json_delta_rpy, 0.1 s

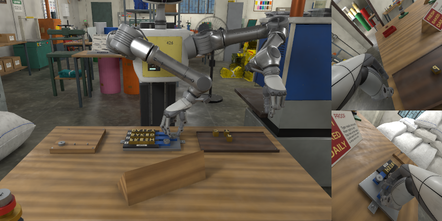R 561 -8 41, 1 -2 -100, 7 -100 2, 17, tips 16 34 134, 26 67 135, 7 68 134, -11 45 62. L 605 372 131, 0 -1 -100, -100 9 0, 14, tips 15 -29 134, 16 -73 136, 7 -47 80, -11 -43 71. Base. Camera 1478 -184 478, -93 14 -34, 15 99 0

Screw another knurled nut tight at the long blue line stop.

{"right": {"position": {"x": 0.3, "y": -0.2, "z": 0.1}, "rotation": {"roll": 0.0, "pitch": 0.0, "yaw": -12.6}, "grip": 0.02, "ring": {"ring_x": 0.0, "ring_y": 1.1, "ring_z": -0.6}}}
